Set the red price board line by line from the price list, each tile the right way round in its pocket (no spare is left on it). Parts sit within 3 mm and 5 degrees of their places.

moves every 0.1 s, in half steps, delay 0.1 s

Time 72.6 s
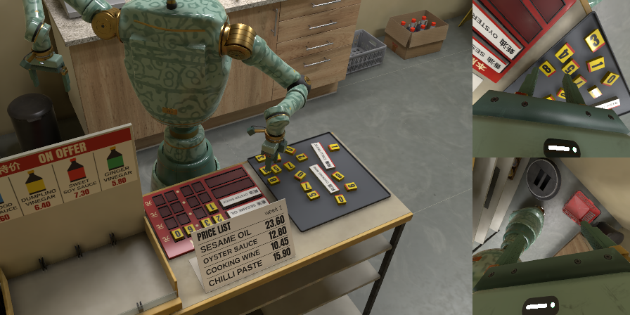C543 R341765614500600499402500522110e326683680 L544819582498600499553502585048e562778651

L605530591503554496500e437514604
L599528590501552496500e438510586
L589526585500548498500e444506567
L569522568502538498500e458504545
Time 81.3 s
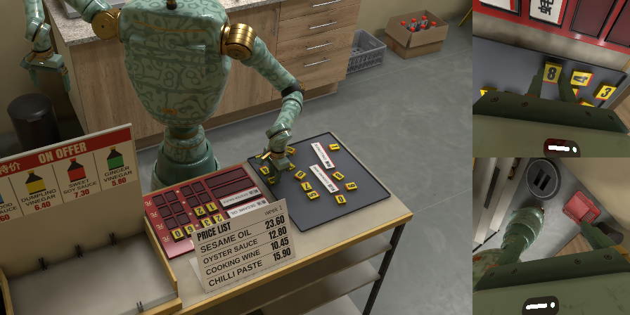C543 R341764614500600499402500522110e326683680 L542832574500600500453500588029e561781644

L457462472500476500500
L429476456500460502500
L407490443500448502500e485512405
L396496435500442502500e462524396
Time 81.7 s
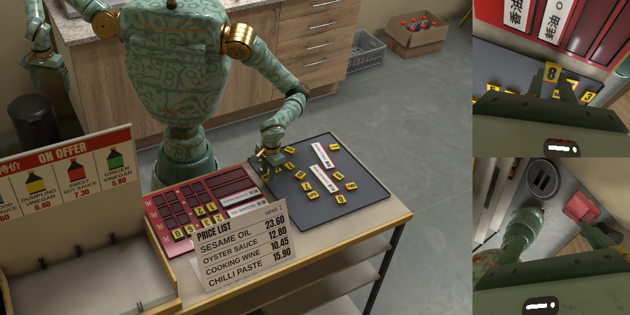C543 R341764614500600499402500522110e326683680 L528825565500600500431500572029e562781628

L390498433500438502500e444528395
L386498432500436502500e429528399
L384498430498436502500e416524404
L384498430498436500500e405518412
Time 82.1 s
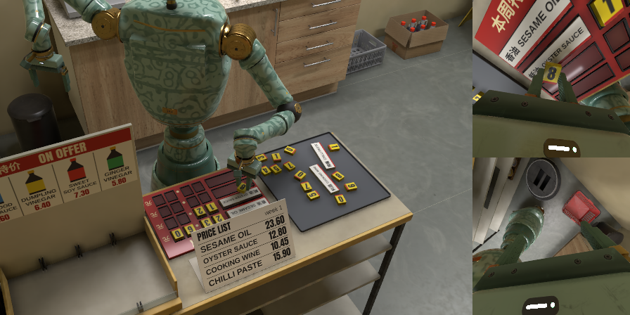C543 R341764614500600499402500522110e326683680 L507825553500600500408500538029e547786606

L384498432498436500500e398514419
L384498432498436502500e391506429
L384500432498436502500e388500436
L390498436498440502500e388490444
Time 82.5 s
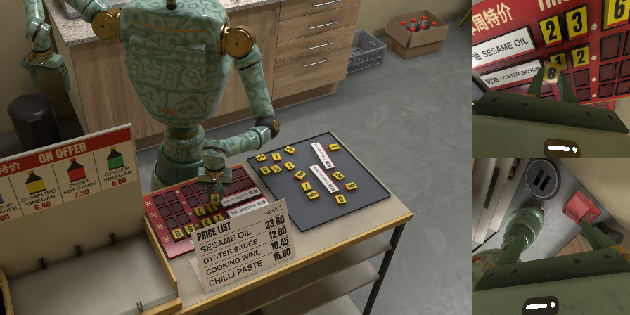C543 R341764614500600499402500522110e326683680 L480825536501600501401501485029e524787590

L401500444498446502500
L425500457498460502500
L449506471498474502500
L474510486498486502500
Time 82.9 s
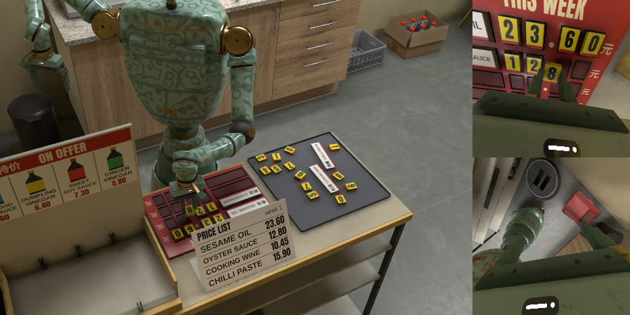C543 R341765614500600499402500522110e326683680 L463825526501600500410501456029e507783582

L490514497
L498514502
L500510502
hold
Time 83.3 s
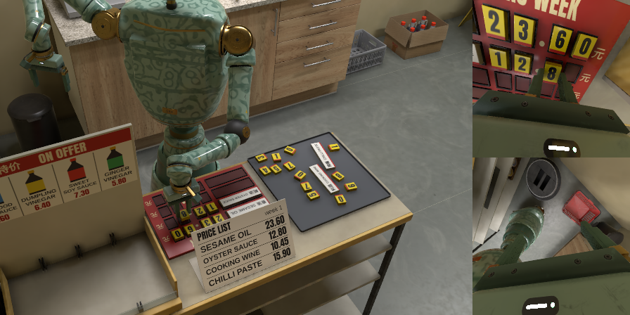C543 R341764614500600499402500522110e326683680 L462828525500600500411500454029e506783582

L500502500
hold
hold
L498502500
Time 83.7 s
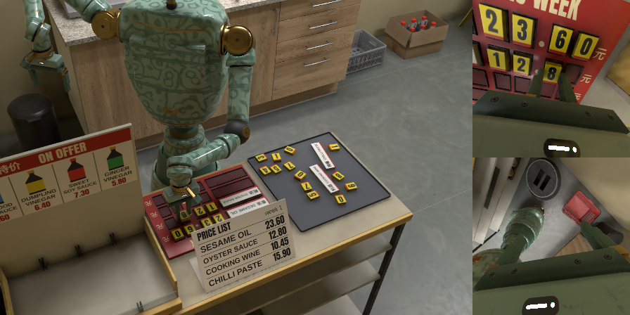C543 R341764614500600499402500522110e326683680 L462828525500600500411500454029e506783582

L498508502
L500512502
L500514500
L500510500
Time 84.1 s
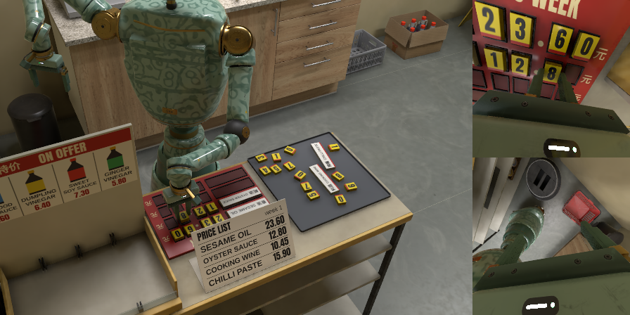C543 R341764614500600499402500522110e326683680 L462830525500600500411500454029e506784582

L500506500500500500510
L500502502500500500505
hold
L500500500
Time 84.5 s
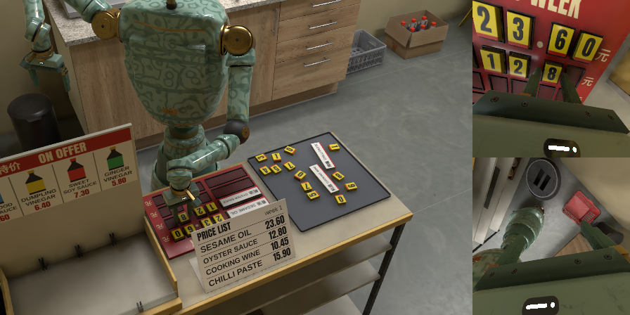C543 R341764614500600499402500522110e326683680 L462832525500600500411500454034e506784582

L502498500
L502484500
L504470503
L521472511500498500500
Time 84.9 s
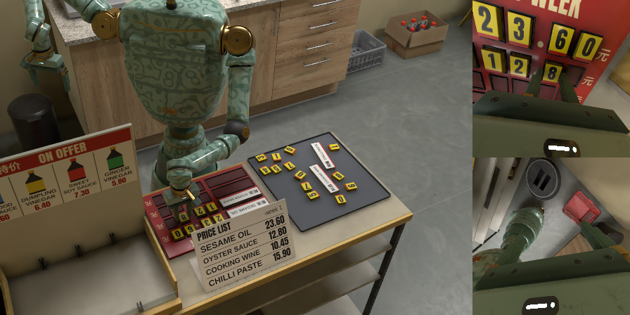C543 R341764614500600499402500522110e326683680 L462830525500600500411500454034e506784582

L545482524500494500514
L572492538500492500500
L592496549500490500500
L605500557502488500500
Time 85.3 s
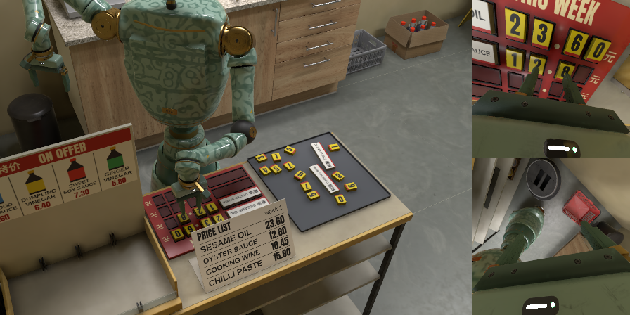C543 R341765614500600499402500522110e326683680 L473826532500600499413500450048e519788589

L613500560502486500500
L615500560500486498500e600502566
L613500562502488498500e593494571
L613500562502488498500e591486575
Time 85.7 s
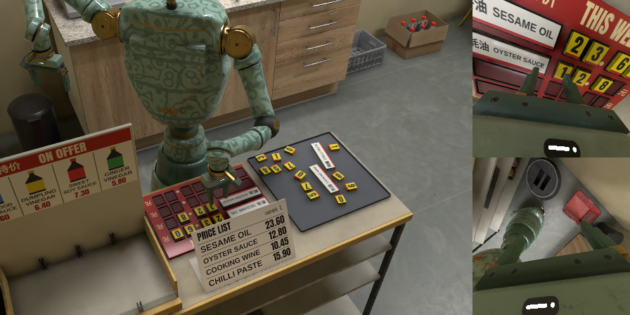C543 R341765614500600499402500522110e326683680 L497826544500600499419499442048e541789604

L615500560502488500500e586478580
L615500560502486500500e579474585
L615500560500486498500e566470590
L613500562500488498500e554472592
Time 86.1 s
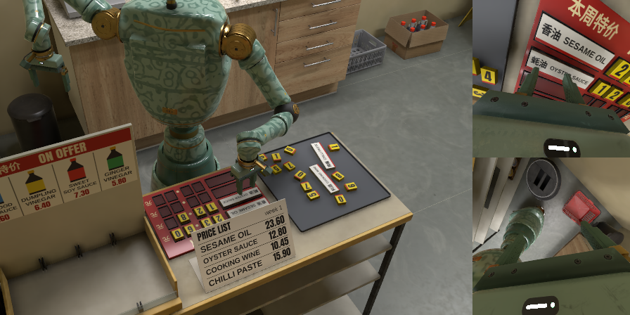C543 R341765614500600499402500522110e326683680 L521826557500600500425499434048e557784622

L613500562502488500500e540474594
L613502560502486500500e526476592
L615500560500486498500e512480586
L609500559500488498500e502486577
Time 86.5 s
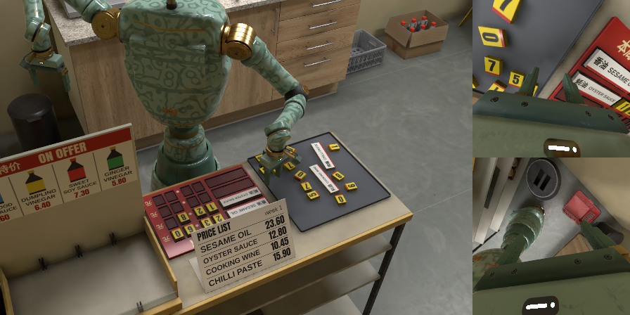C543 R341764614500600499402500522110e326683680 L545826570499600500431499428048e563779642

L600502554500490498500e495490564
L581506543500490498500e494494546
L558508532502492498500e492500527
L530506516e494502513
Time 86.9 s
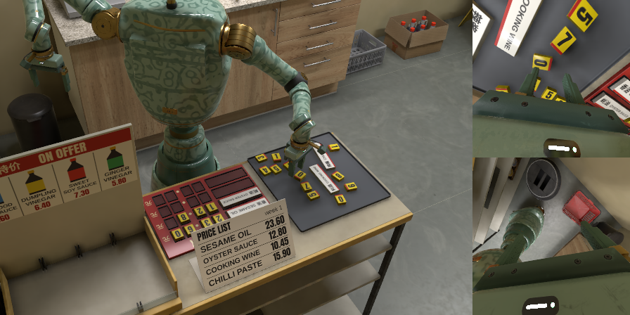C543 R341765614500600499402500522110e326683680 L565827580500600499437500423048e562778653

L509502505
hold
hold
L498518500
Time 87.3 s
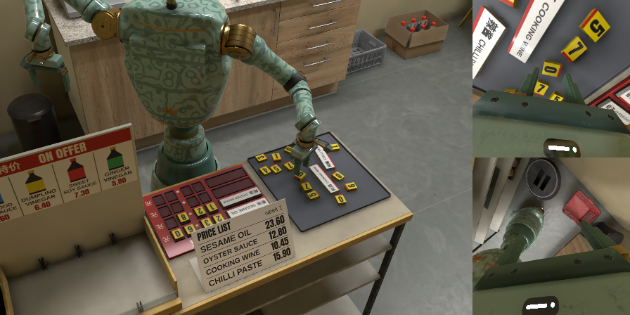C543 R341764614500600499402500522110e326683680 L567827581500600500437500422048e562778653

L496534499
L498534500
L500526500500500500460
L500514500500500500460
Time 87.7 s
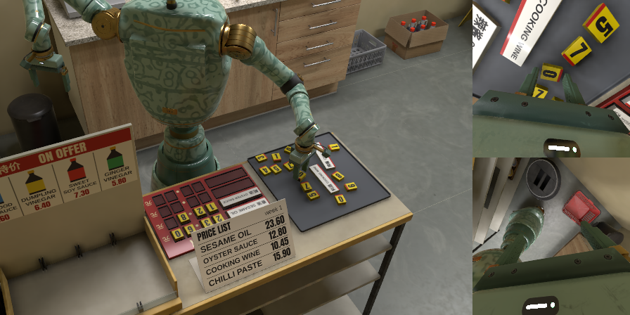C543 R341764614500600499402500522110e326683680 L567834581500600501437501422046e558781653

L500504500498500500460
L500502500498500500490
L500498500500500500490
L500482500500500500490
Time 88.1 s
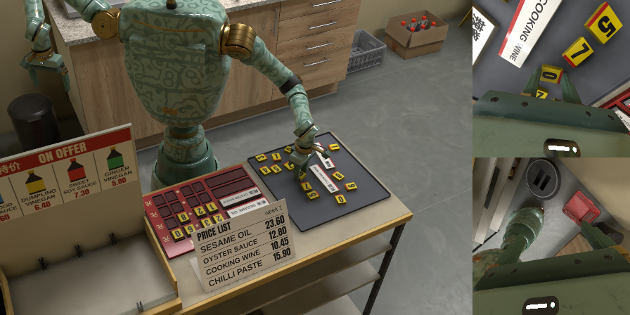C543 R341765614500600499402500522110e326683680 L567834581501600500437500422039e558781653

L496464497
L479458489500510500500e519484491
L457464478500522500500e519488476
L430476462500534500500e518494458
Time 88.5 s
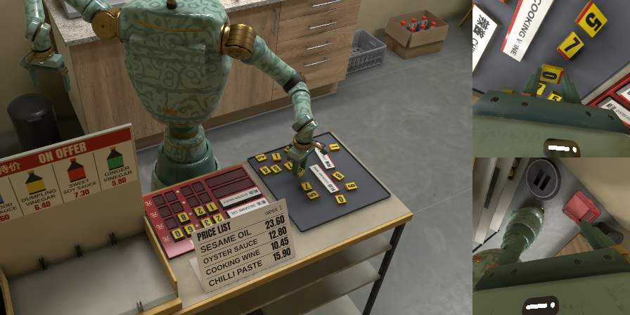C543 R341764614500600499402500522110e326683680 L562826579501600499431500427039e562778651

L410488451502544502500e514500439
L396494446502552502500e508506424
L391498443500554502500e497510415
L389498440500554502500e484516409
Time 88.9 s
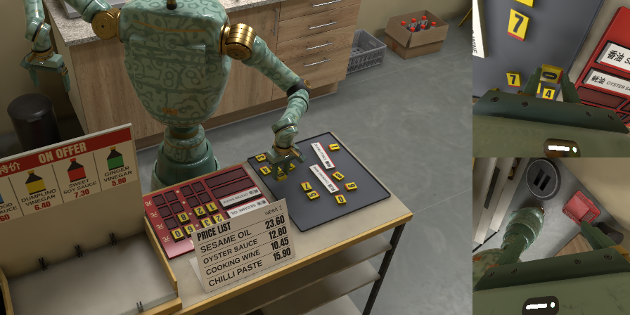C543 R341764614500600499402500522110e326683680 L538825566501600500408501461039e564779635

L389498440500556502500e469522405
L387500440500556502500e454528405
L387500440500556502500e440530409
L387498438500556502500e425528413
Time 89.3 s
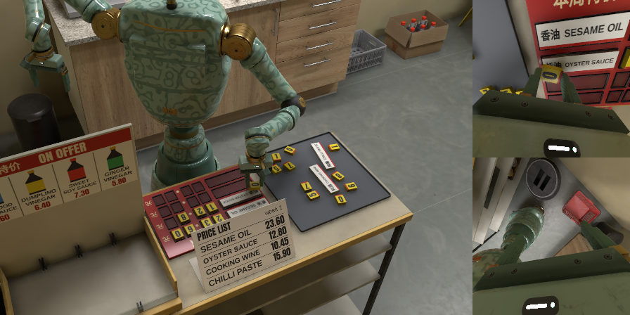C543 R341764614500600499402500522110e326683680 L517825555501600501400501497039e555784615

L387498438498556502500e416524418
L385500440498556502500e408520423
L385500440500556502500e401516428
L385498440500556502500e396506433
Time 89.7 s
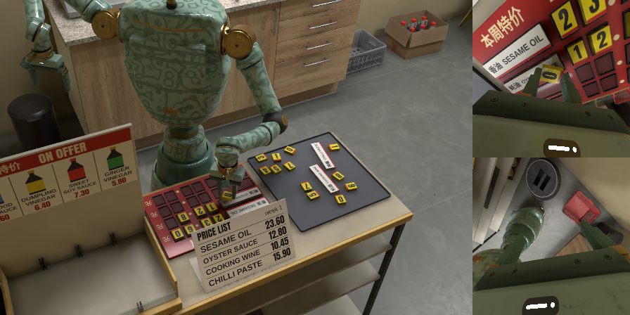C543 R341764614500600499402500522110e326683680 L493825542500600500407500537039e535788597

L385498440498556502500e396496437
L387498440498556502500e395486441
L387498442500554502500
L392498445500552502500
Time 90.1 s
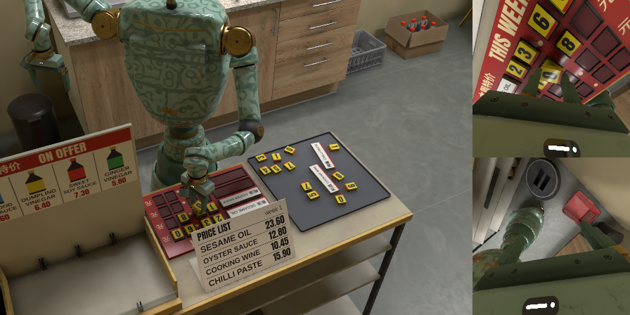C543 R341764614500600499402500522110e326683680 L469825529500600501430500571039e513785584

L404500449498548502500
L426502462498538502500
L451504475498524502500
L473508488498512502500
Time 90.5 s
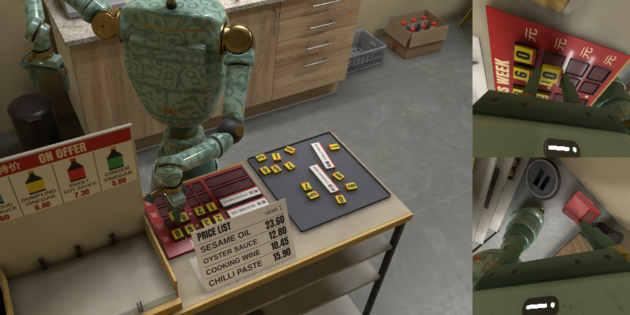C543 R341765614500600499402500522110e326683680 L453825521500600500452500588039e499777576

L490512497
L498512500
L500510502
L500506502
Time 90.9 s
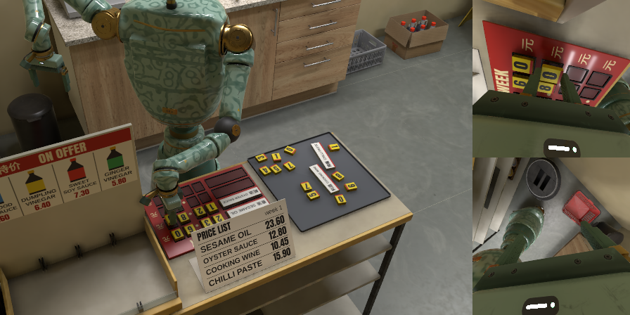C543 R341764614500600499402500522110e326683680 L452828520500600500454500589039e498777576

hold
hold
L500498500
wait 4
L500498500
hold
hold
hold
L502506500
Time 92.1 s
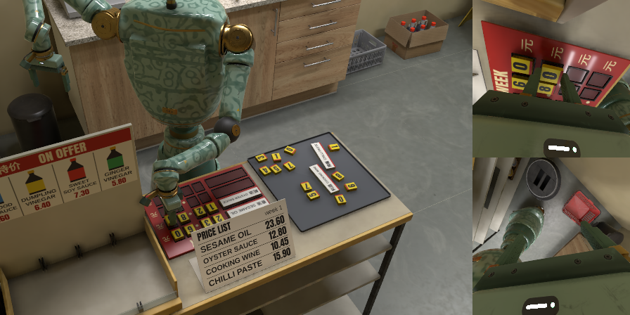C543 R341764614500600499402500522110e326683680 L452828520500600500454500589039e498777576

L502512500500502500500
L502514500
L502514500
L500510502
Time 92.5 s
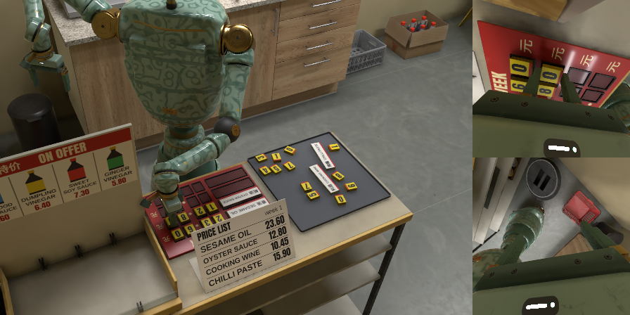C543 R341764614500600499402500522110e326683680 L452831520500600500454500589039e498777577

L500506502500500500510
L500502502500500500505
hold
L500500500
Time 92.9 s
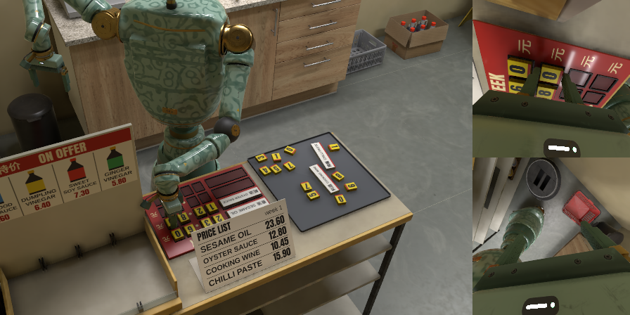C543 R341764614500600499402500522110e326683680 L452832520500600500454500589044e498777577

L502498500
L500484500
L504468503500502500500
L523462509500508500500
L548464519500514500504
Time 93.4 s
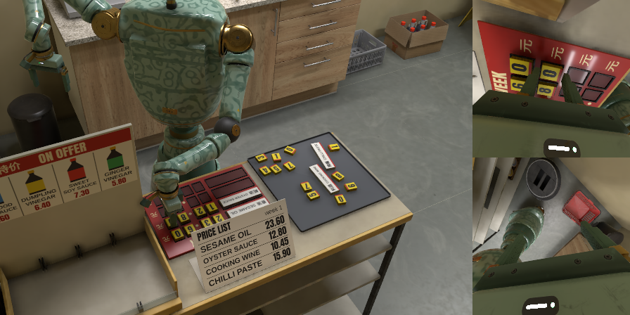C543 R341765614500600499402500522110e326683680 L452827521500600499456500590044e500778577

L577468531500524500500
L600472540502532500500
L615484544502538498500
L621494547502540498500
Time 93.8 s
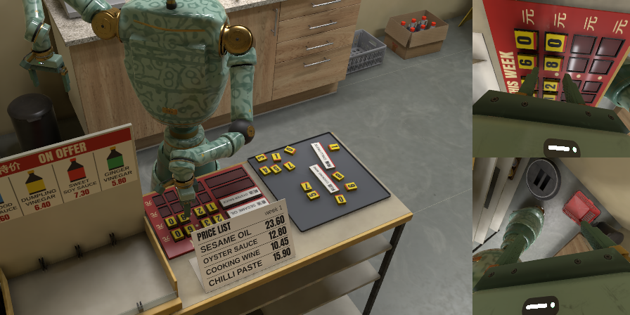C543 R341764614500600499402500522110e326683680 L473821528499600499477501597048e519783583

L622500549502540500500
L622500549502538500500e605502561
L622500549502538498500e596496566
L623500549500540498500e592490569
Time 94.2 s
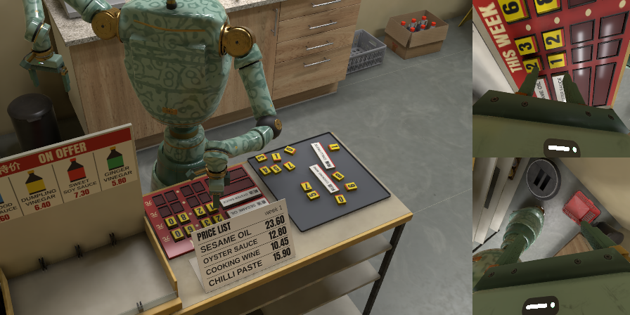C543 R341764614500600499402500522110e326683680 L496821537499600499503501600048e542783595

L623500549500540500500e587484574
L623500549502540500500e578478577
L622500549502540498500e568474578
L621500549502540498500e558476581
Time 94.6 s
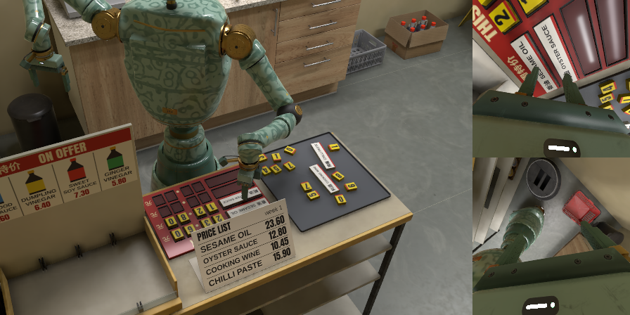C543 R341764614500600499402500522110e326683680 L522821548499600500532501595048e559779612

L621500549500540498500e545480581
L621500549500540498500e531484581
L623500549500540498500e518490575
L623502549502540500500e507498568
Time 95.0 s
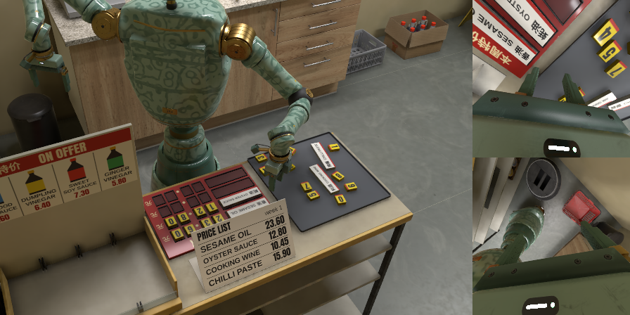C543 R341764614500600499402500522110e326683680 L548821558499600499558501581048e566776630

L623508549502540498500e498504556
L623516547500538498500e490510547
L617522546500536498500e487512535
L607526545500534498500e489510523
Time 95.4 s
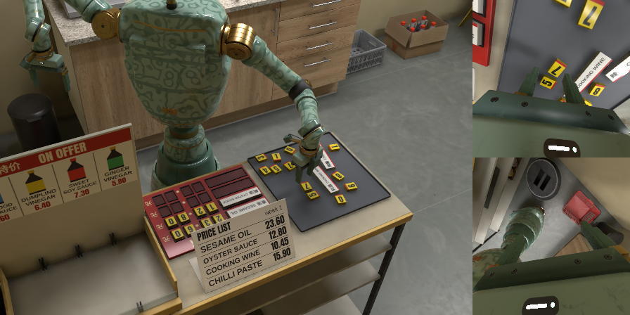C543 R341764614500600499402500522110e326683680 L574823568499600500579501561048e564778640

L584522536500528498500e492506511
L561514526500520498500e497502506
L532508515500510498500e500502502
hold
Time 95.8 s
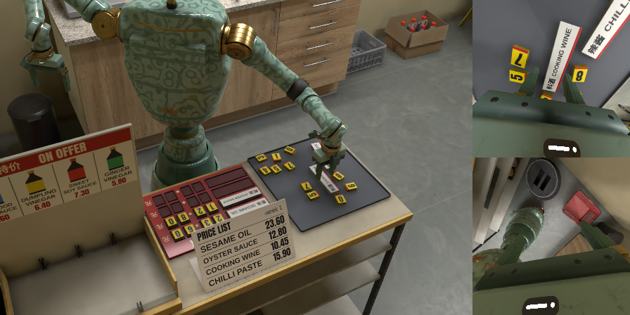C543 R341764614500600499402500522110e326683680 L590827575499600500589501546048e564778642

hold
hold
L502518498
L502534498
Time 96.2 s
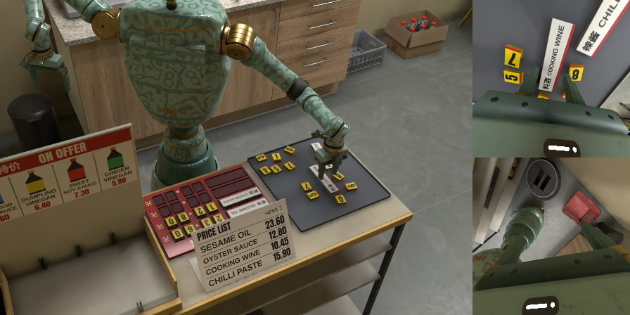C543 R341764614500600499402500522110e326683680 L590827575500600500589500545048e563779641

L500536498
L500524498500500500460
L500512500500500500460
L500504500500500500460
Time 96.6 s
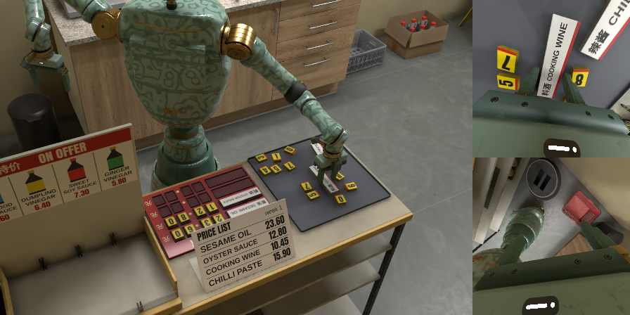C543 R341764614500600499402500522110e326683680 L591834574500600500589500545039e562781640

L500504500500500500490
L500500500500500500490
L500484500500500500490
L496466499500498500500
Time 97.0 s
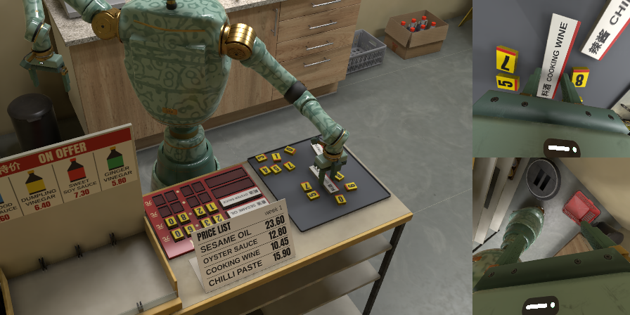C543 R341764614500600499402500522110e326683680 L591833574500600500589500545039e562780641

L478458499500488500500e507492507
L454464496500476500500e501496508
L426476492500460500500e498498512
L405486489500448500500e499500510
